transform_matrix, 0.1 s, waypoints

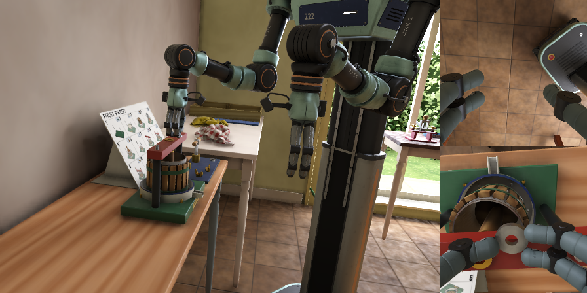R 482 -226 1001, 0 -1 -100, 70 71 0, 19, tips 0 -21 130, 12 17 131, -12 14 130. L 445 212 1040, 0 0 -100, -68 -73 0, 56, tips 0 38 145, 12 -36 147, -12 -36 147. Base. Camera 945 626 1228, -58 -78 -25, -81 58 7
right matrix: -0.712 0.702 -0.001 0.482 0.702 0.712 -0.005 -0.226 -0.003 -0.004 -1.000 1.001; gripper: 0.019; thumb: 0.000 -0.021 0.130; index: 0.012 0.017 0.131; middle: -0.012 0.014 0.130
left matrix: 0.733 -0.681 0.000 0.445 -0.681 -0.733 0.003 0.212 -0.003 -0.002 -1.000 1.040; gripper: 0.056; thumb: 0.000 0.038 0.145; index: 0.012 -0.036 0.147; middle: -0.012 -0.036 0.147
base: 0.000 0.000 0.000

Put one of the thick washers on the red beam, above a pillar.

right matrix: -0.718 0.696 -0.003 0.534 0.696 0.718 0.000 -0.206 0.002 -0.002 -1.000 1.015; gripper: 0.005; thumb: 0.000 -0.013 0.126; index: 0.012 0.010 0.128; middle: -0.012 0.012 0.130
left matrix: 0.733 -0.681 0.000 0.445 -0.681 -0.733 0.004 0.211 -0.003 -0.002 -1.000 1.040; gripper: 0.057
base: 0.000 0.000 0.001
